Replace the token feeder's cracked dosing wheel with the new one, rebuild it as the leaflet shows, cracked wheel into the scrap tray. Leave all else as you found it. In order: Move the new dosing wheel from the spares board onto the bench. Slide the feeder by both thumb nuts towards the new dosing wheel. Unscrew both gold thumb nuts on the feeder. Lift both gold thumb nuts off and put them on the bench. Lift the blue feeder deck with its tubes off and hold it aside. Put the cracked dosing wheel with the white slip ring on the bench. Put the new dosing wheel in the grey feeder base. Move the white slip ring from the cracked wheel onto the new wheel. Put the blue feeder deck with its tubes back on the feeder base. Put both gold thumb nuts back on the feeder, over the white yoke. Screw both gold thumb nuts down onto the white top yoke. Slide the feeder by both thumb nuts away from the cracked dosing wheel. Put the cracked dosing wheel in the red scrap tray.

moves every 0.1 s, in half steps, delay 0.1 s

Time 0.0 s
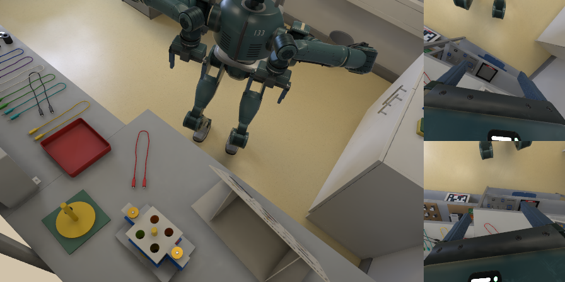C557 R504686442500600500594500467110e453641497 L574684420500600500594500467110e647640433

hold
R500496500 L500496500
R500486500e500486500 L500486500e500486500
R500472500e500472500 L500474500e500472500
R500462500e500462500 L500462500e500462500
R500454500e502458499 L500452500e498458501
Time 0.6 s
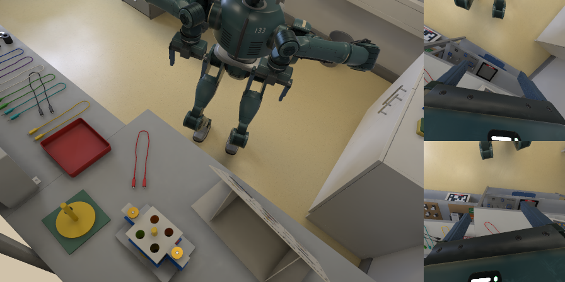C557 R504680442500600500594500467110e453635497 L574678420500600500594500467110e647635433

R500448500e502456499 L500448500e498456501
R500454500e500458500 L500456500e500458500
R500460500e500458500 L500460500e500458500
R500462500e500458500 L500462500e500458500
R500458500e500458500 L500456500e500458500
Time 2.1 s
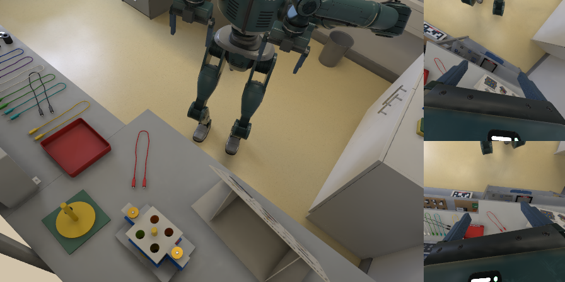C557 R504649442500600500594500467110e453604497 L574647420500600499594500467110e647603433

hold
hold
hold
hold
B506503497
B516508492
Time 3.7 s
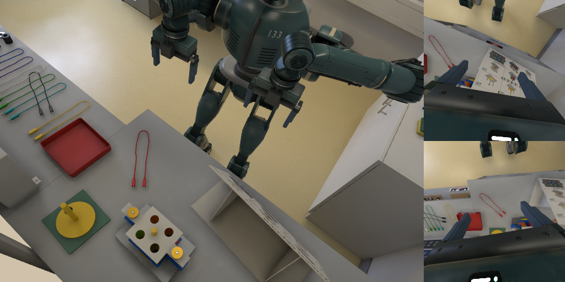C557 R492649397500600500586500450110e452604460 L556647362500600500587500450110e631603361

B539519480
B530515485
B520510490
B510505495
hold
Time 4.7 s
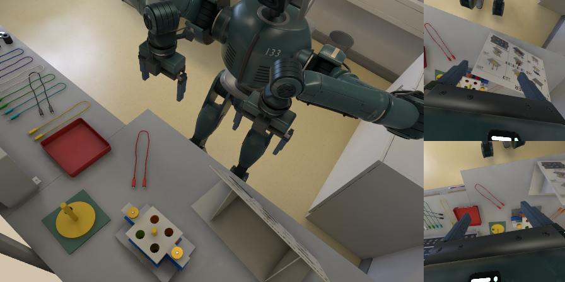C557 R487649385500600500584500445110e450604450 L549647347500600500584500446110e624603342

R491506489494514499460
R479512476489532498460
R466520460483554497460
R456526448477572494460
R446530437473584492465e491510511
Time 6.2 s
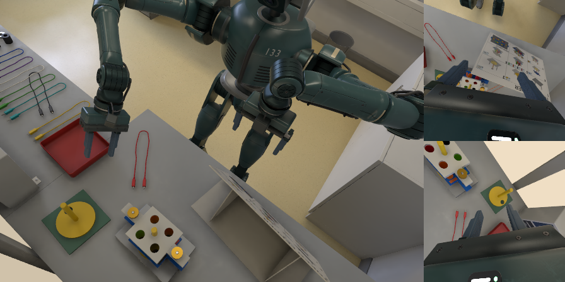C557 R445678339478579443411460479052e445620444 L549647347500600499584500446110e624603342

R435558435451576463500
R441554441452570464500
R448548448457560468500
R460538462467546476500e511544469
R473524474477530484500e509530477
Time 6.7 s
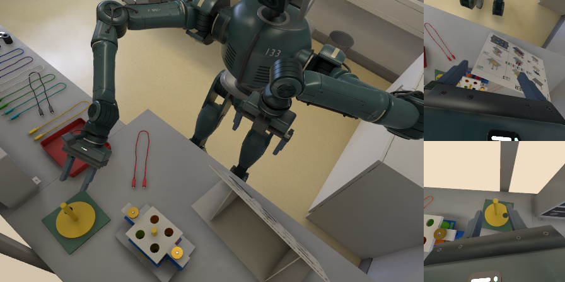C557 R430692325463564433411495545052e446635434 L549647347500600500584500446110e624603342

R487510487488516493500
R496504498496506498500
hold
hold
R498516489
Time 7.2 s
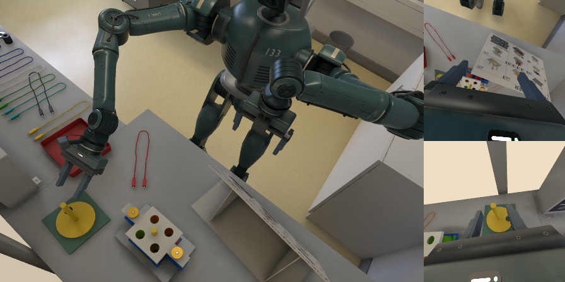C557 R429693323460562432414500551052e447638433 L549647347500600500584500446110e624603342

R494536480
R491548472
R487548470
R486542468
R485534469
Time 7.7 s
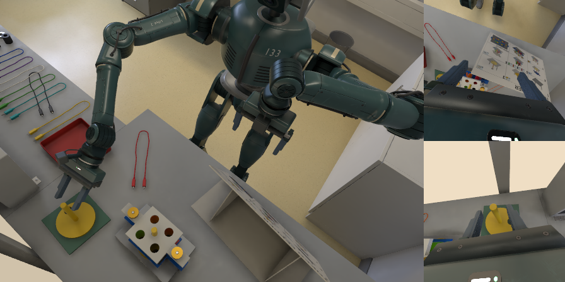C557 R426705316460562432414500551052e452646424 L549647347500600500584500446110e624603342

R483528471
R485522474
R493514486
R498504497
hold
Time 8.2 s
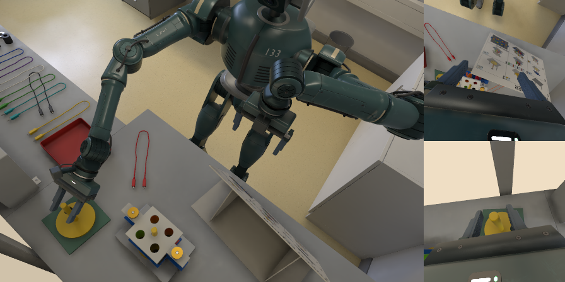C557 R423710311460562432414500551052e458651418 L550647347500600500584500446110e624603342

hold
hold
R500500500500500500460
R500500500500500500460
R500500500500500500460
R500500500500500500460
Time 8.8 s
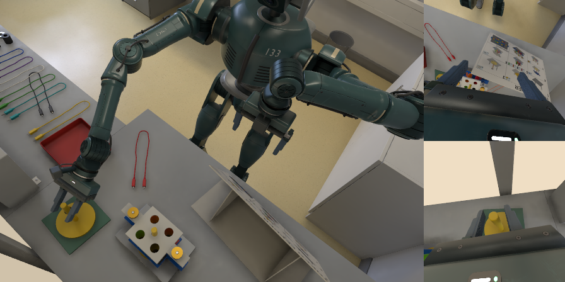C557 R423710311460562432414500551034e458651418 L549647347500600500584500446110e624603342

R500500500500500500466
hold
hold
hold
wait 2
R500480500
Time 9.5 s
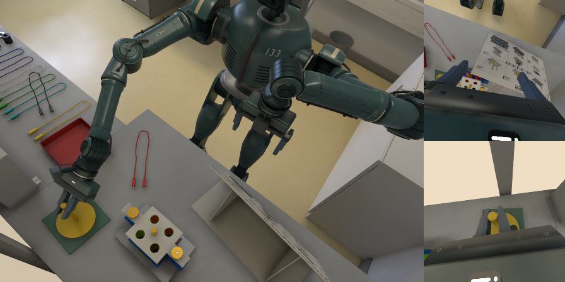C557 R423710311460562432414500551015e458651418 L549647347500600500584500446110e624603342

R504460502
R516452516
R531458532500498500500e465456538
R548476550500496500500
R564494563500496500500
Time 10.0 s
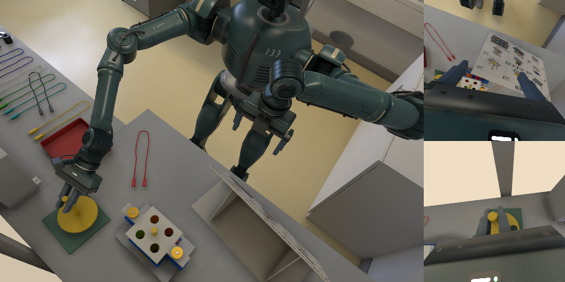C557 R428700316460561432413500550015e450642427 L550647347500600500584500446110e624604342

R570502569500496500500
R570504569500496500500
R573504567500496500500e478496543
R577504562500494500500e484494534
R581504557e489502524
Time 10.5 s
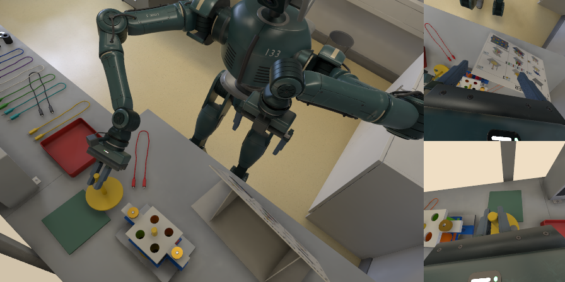C557 R445700332463561430412500547015e444641439 L549647347500600500584500446110e624603342

R585504552502496499500e494506513
R589502544502496499500e500504500
R590504538500496500500e506506487
R594504533500494500500e511508476
R596502530e517512465
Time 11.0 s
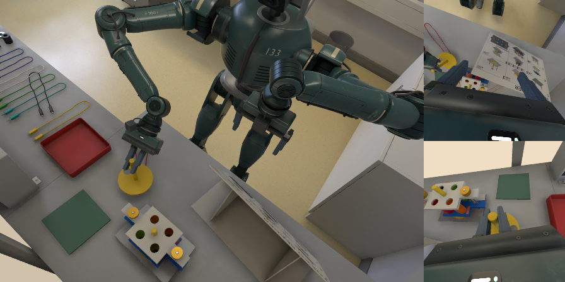C557 R471701347466561429410500543015e443642439 L550647347500600500584500446110e624603342

R595502528500496500500e522510457
R594502526500496500500
R590504527501496502500
R582506522501496502500
R558516514500496500500
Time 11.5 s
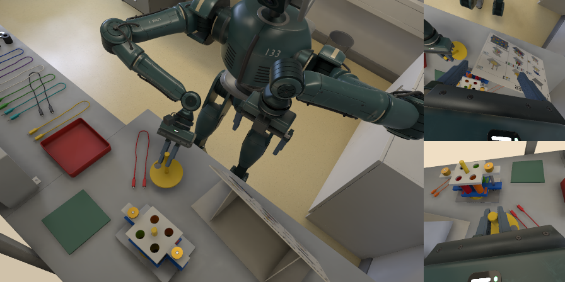C557 R496701355469561428408499539015e450646427 L549647347500600500584500446110e624603342

R532530508
R512538504
R504536502e506514494
R500520500e503506498
R500506500e500502500
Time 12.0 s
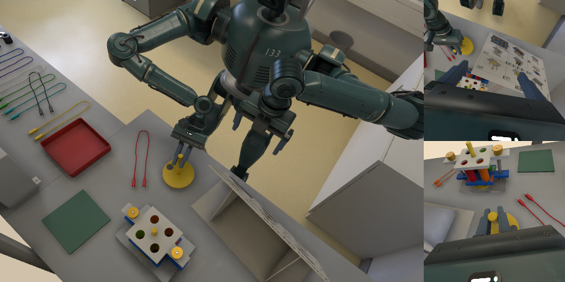C557 R503709356470561427408500538015e453651424 L549647347500600500584500446110e624603342

hold
hold
hold
hold
R500502500
R500506500
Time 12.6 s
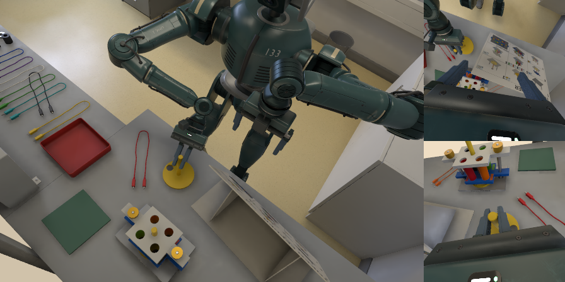C557 R503710356470561427408500538015e453651424 L549647347500600500584500446110e624603342

R500510500
R498510501
R500500500
hold
hold
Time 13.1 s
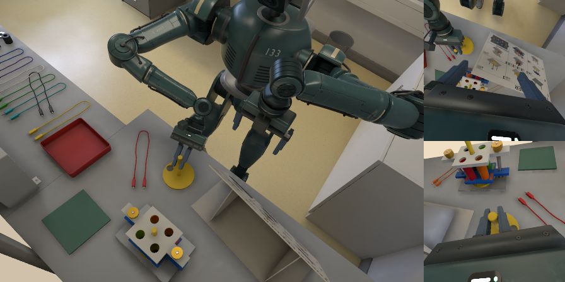C557 R503710356470561427408500538015e453652424 L549647347500600500584500446110e624603342

hold
hold
hold
R499500503500500500537
hold
hold
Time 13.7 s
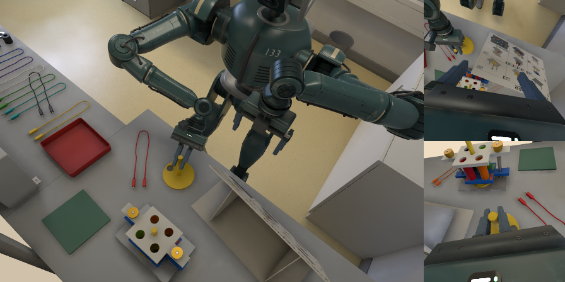C557 R503710357470561427408500538025e453652424 L549647347500600500584500446110e624603342

hold
hold
hold
R502496503
R507486514
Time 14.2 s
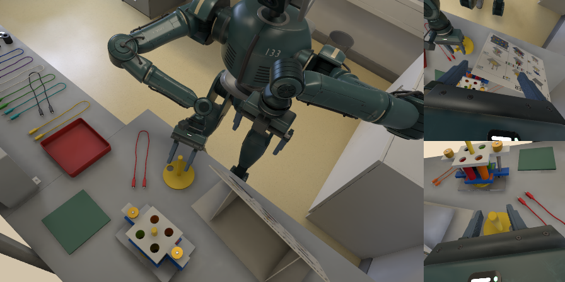C557 R503710357470561427408500538052e453652424 L549647347500600500584500446110e624603342

R512476528
R517464544
R522458551
R519464543e499480496
R512476528e504488495
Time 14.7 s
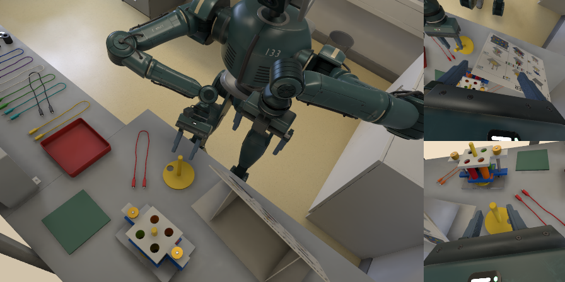C557 R507701367470561427408500538052e452648425 L549647347500600500584500446110e624604342

R506490513e501494497
Re503500498
hold
hold
hold
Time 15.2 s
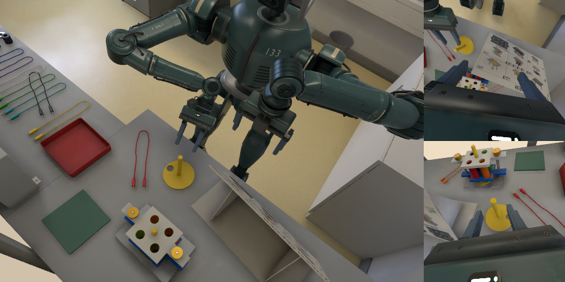C557 R508699369470561427408500538052e453648424 L549647347500600500584500446110e624603342

L498500504501500502500
L494500509505498504500
L488502515510496508500
L483502521515494512500
L477500530518494517500e508510497
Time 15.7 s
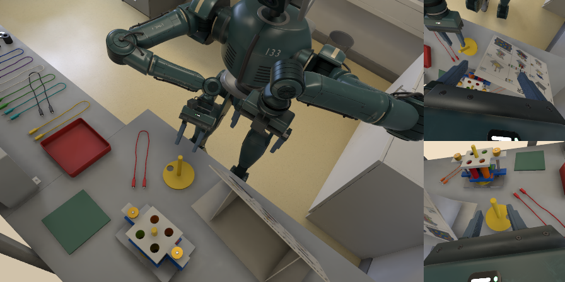C557 R508699369470561427408500538052e453648424 L547647350494600507585508448110e624605341

L471498536523490521500e512508499
L467494544529488522500e512512497
L463486549535484524500e510516493
L458478552541482526500e512520492
L453466553545478528500e516520494
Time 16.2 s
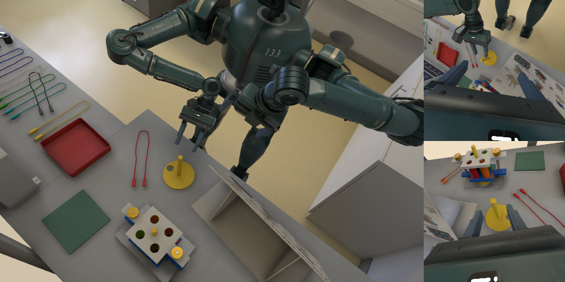C557 R508699369470561427408500538052e453648424 L539645361474592529586536464110e627607340

L452456551550474529500e518522495
L454442547558470529500e520526494
L453428538564468527500e524528493
L454416525568464527500e523528494
L458406509574460525500e527530497
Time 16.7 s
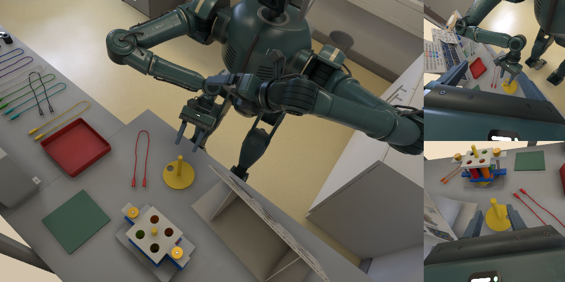C557 R508699369470561427408500538052e453648424 L524627374438552559574564521110e632614338

L463400488579458522500e528530498
L470398465584458518500e526530499
L477402443588456516500
L486412418591454514500
L496428397596454511500
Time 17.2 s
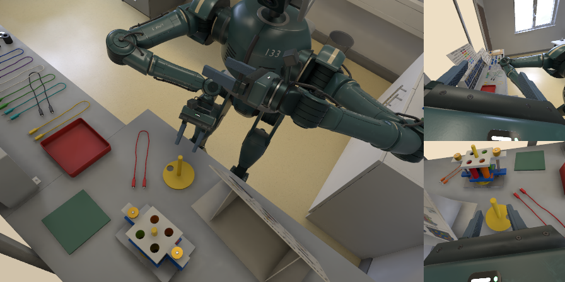C557 R508699369470561427408500538052e453648424 L517601362410495544541528587110e639622338

L505450381598454507500
L512472370597454505500
L508496365596454503500
L490518362593456498500e487510492
L469538370590458491500e461502481
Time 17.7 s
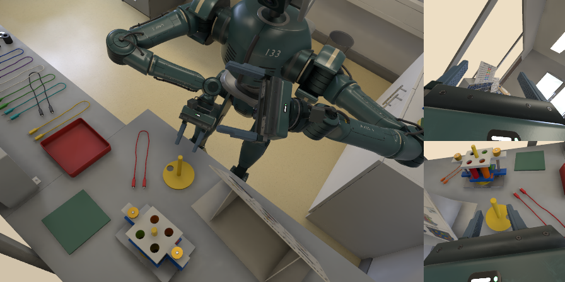C557 R508699369470561427408500538052e453648424 L518596327404478485500444583110e643628339

L458552379589460486500e441494477
L465560386589460486500e435492478
L476562398589460489500
L485568419589458489500
L491574443586458488500
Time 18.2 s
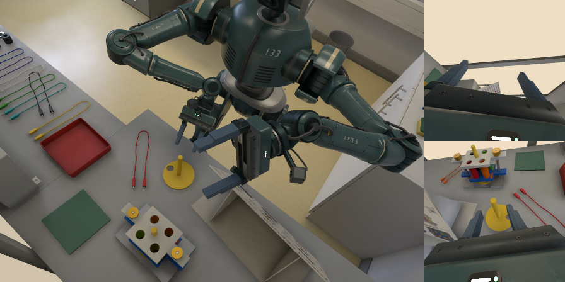C557 R508699369470561427408500538052e453648424 L510613298418520447472404508110e627626334

L495576467582462486500
L499576491577466482500
L503570512573468480500e440490497
L504564528568470479500
L507556539562474478500
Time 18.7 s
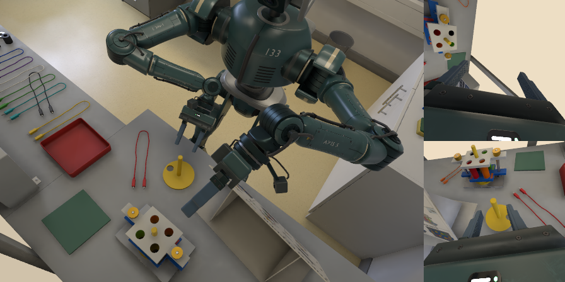C557 R508699369470561427408500538052e453648424 L511633297443569455469431434110e611622332

L509548547557476477500
L513542549551478476500
L519544543546480475500
L529552529541476471500
R500500500 L537562512535472470500
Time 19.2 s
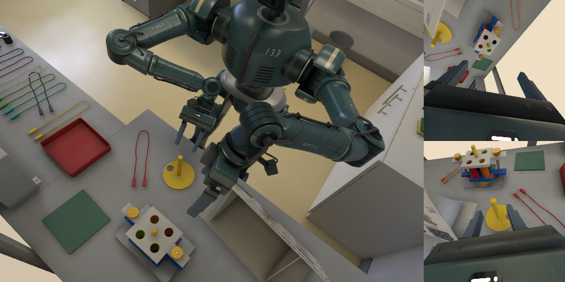C557 R508699369470561427408500538052e453648424 L516646308470594483477476406110e601621333

L543568500529470468500
L546566493523470470500
L541554492517474475500
L532540493511482481500
L521526498507488486500
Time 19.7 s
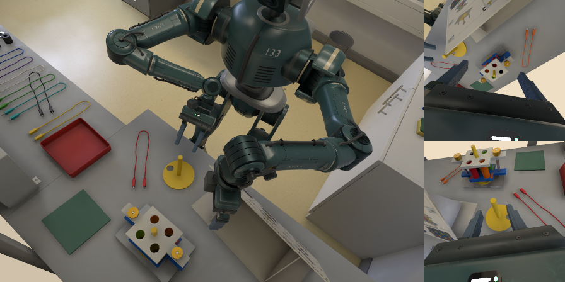C557 R508699369470561427408500538052e453648424 L526660308495600498498498400110e597625333

L511512498
hold
L502500499500500500500
hold
hold
R493492493514504493497 L494508494497516499460e497496502
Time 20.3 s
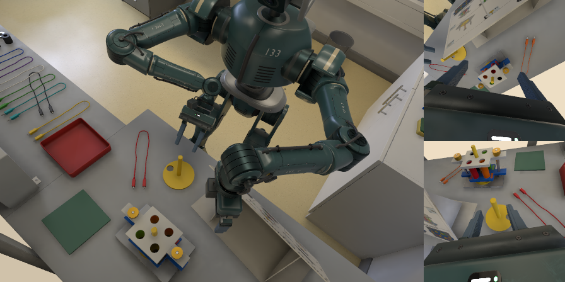C557 R508699369470561427408500538052e453648424 L528662307500600500501500400110e597626333

R484484484532508486500 L488520489493534500460e494500502
R470476469548512478500e488484518 L481534482486556500460e493508500
R460470454558516471500e493486507 L475546476483576499460
R453470440554518469500e505480489 L470552472479592497460
R452474428543516474500 L469556468477598494468
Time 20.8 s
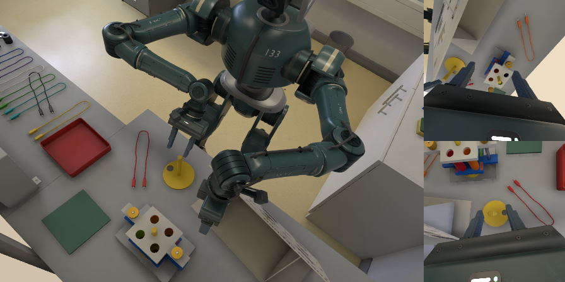C557 R500694361477588459412499548049e451644427 L524671303499600491454491412078e595628333

R450488421528512484500 L469556468476600492500
R446500416513510491500 L467560469474602491500
R443508411502508499500 L466556470473602489500
R442514409493506504500 L467554472472600487500e493522500
R443518411488506508500 L470550472474592486500e494518502
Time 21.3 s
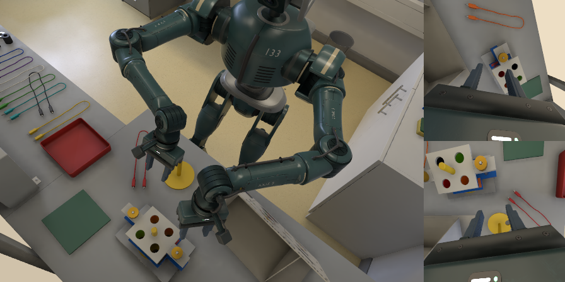C557 R484693335483596476418499557049e460642416 L514688294489596473401489500050e591637333

R446516416488506508500 L473544474475580488500e496520501
R457512432490504507500 L479532483482560491500e498518501
R472510454492504506500 L488520489487540494500e500508500
R484506477 L495510496493520497500e502506499
Le502504499
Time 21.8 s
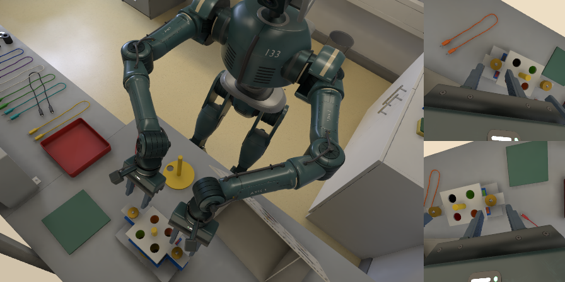C557 R475696320478593471420500560049e468644409 L509696290482593467413500549050e590641333

hold
L500502500
hold
hold
R498512494 L497512499
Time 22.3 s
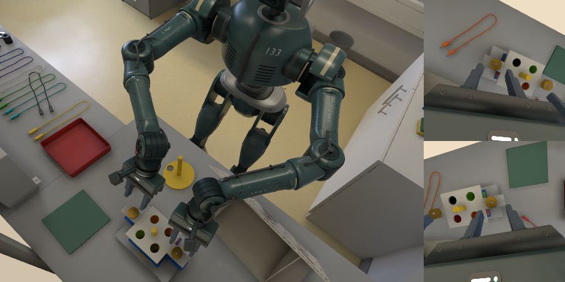C557 R474696319478593470420500561049e468643409 L509696290482593467413500549050e590641333

R496524486 L493526497
R496532483 L491534497
R496530483 L489532495
R497528488 L494528494
R496522491 L496524493
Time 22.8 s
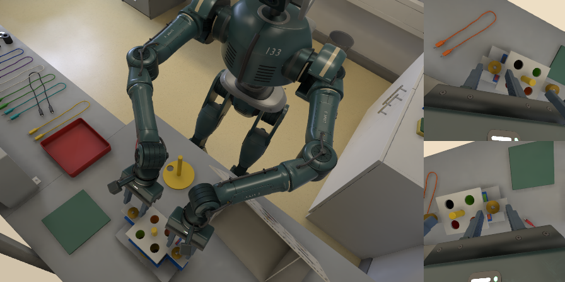C557 R473703316478593470420500561049e472647406 L507704289482593467413500548050e587645334

R494518492 L496520493
R496518493 L497518495
R498512497 L498510497
hold
hold
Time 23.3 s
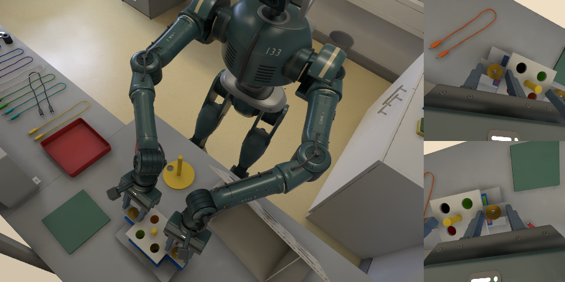C557 R473707314478593470420500560049e474649405 L506707288482593467413500549050e585647334

R500500500500500500475 L500500500500500500474
hold
hold
hold
hold
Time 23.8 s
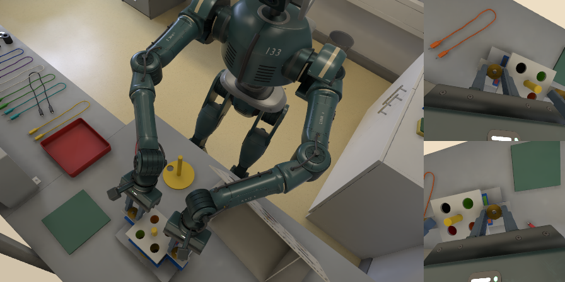C557 R473707314478593470420500560031e474649405 L506707288482593467413500549031e585647334

hold
L502500499500500500491
R498500504500500500490
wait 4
R498488504 L502488499
R499480506 L501480502
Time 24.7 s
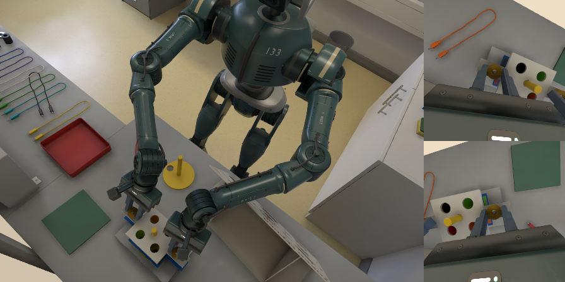C557 R473707314478593470420500560031e473649405 L506707288482593468413500549031e585647334

R501474516 L503472512
R503468529 L506468527
R503470544 L507470543
R504474553 L508472552
R505468559 L509468557e531476492
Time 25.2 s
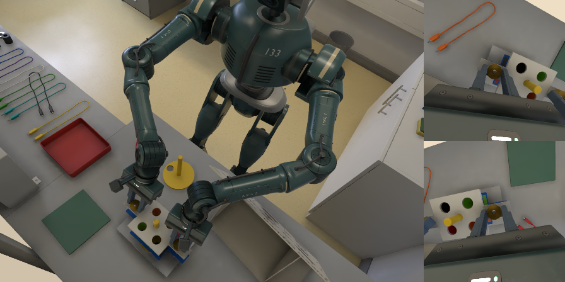C557 R474706321479593471420500560031e468648409 L507706294483593468413500548031e588646333

R506470556 L510468555
R505476547 L509474547
R503484537 L506484534
R499490520 L502490518
R497492507 L502492506
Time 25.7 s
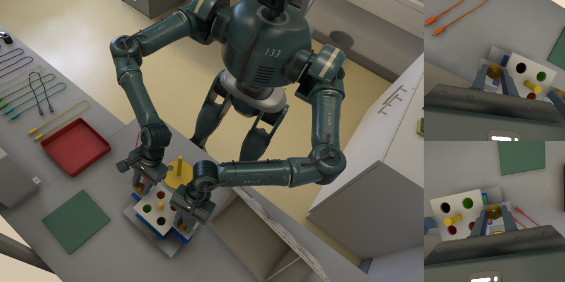C557 R476706333479594471420500560031e457648419 L509706307483593468413500549031e593644332

R498492501 L502492499
R498490501 L502490499
R499492498 L502492499
R499496498 L501496497
hold
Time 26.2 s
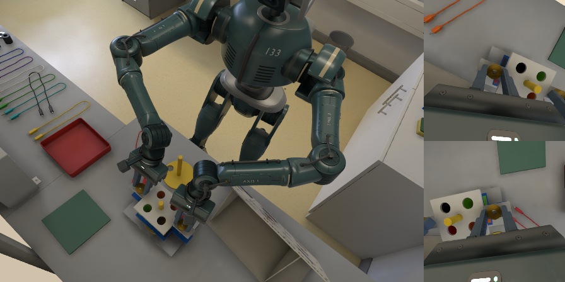C557 R476707334478593471420500560031e457649419 L509707307482593468412500548031e593645332

hold
R501490502500500500500 L501490502500500500500
hold
hold
hold
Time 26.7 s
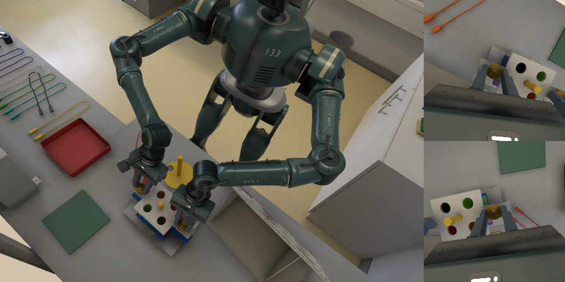C557 R476707334479593471420500560031e457649419 L509707307482593468412500548031e593645332

R502488503 L502488503
hold
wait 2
R501498502500500500510 L501498502500500500510
R501498502500500500508 L501498502500500500508
hold
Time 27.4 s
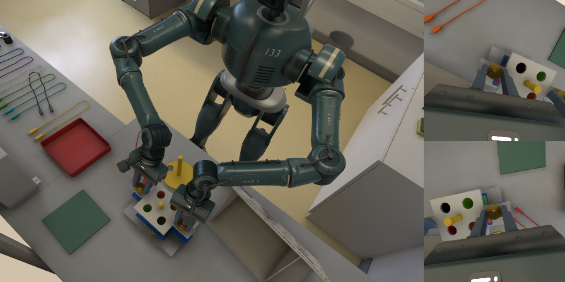C557 R476706333479593470420501560039e457648419 L509707307482593468412500548038e593645332

hold
R501506502502504499500 L500504500502504499500
R500506500508518487500 L500504500509518489500
R500506500515532476500 L499506498517532479500
R498504501520538472500 L497504499522540476500
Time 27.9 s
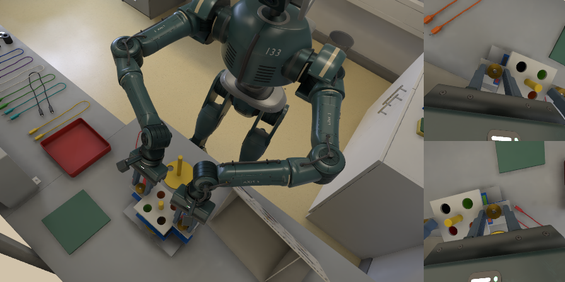C557 R476707334482596476426503567039e460649416 L509707307485595474417503556039e590645333

R501500502521540474500 L501502502525542476500
R502498503522540476500 L501500502526542478500
R502498503522536478485 L499500503524536482485
R501500502513522487500 L499500503513522491500
R500500500
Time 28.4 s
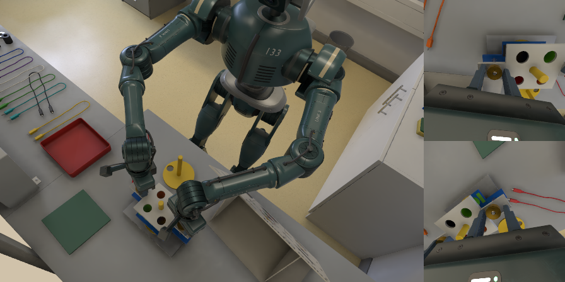C557 R476707334500600499455501589034e468650409 L509707307500600499442500582031e578646337

hold
R498500501501500502500
L501500502500500500492
R498500501501500502490
hold
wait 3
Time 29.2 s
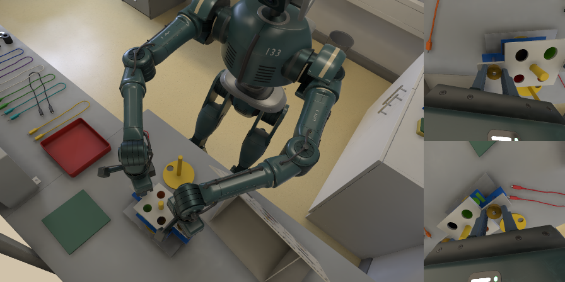C557 R476707334501600500456501590031e468650409 L509707307500600500443500583030e578646337

R499500503500450500500 L501500502503450501500
R499500503500400500500 L499500503503400501500e499496498
R499500503500382500500 L499500503504384499500
R498500501498382501500 L499500503506384501500
R500500500498380501500 L499500503506382501500
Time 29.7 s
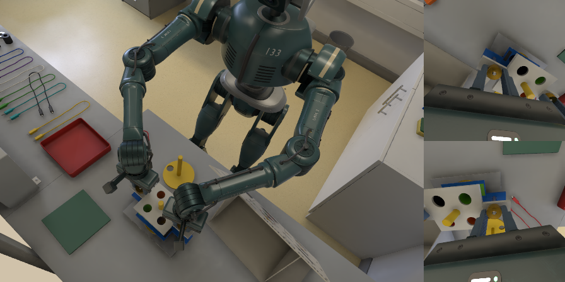C557 R476707334500600500405500530031e468649409 L509707307501600499401501516031e578646337

R500500500500380500500 L498500501504382502500e499500498
R501500502500382500500 L497500502503382501500
R503500501500382500500 L497500502503382501500
R503500501500380500500 L497500502504382502500e499500498
R503500501500380500500 L497500502504382502500
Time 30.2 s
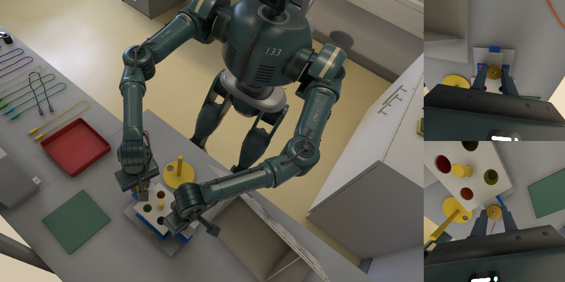C557 R475707334500600500431500427031e468648409 L509707307500600499442500419031e578646337

R504500502500382500500 L497500502504382502500
R506498501499382498500 L496500501506382501500e494500502
R507498503499380498500 L496500501506382501500
R505498504500380500500 L496498501503382501500
R505498504500380500500 L496498501503380501500e497498502
